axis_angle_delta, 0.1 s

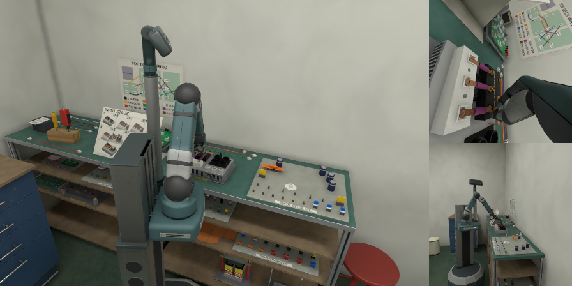R 134 539 99, 43 27 -86, -42 90 7, 0, tips 15 37 125, 16 58 126, 7 43 71. Base. Camera 180 -843 867, 1 89 -45, 100 1 4

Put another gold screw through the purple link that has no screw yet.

position: 0.0 0.0 -0.1; rotation: 0.03 0.77 0.63 0.1; gripper: 0.0; thumb: 0.1 0.4 -0.1; index: 0.0 -0.4 -0.1; middle: 0.0 0.0 0.1
base: 0.0 0.0 0.0
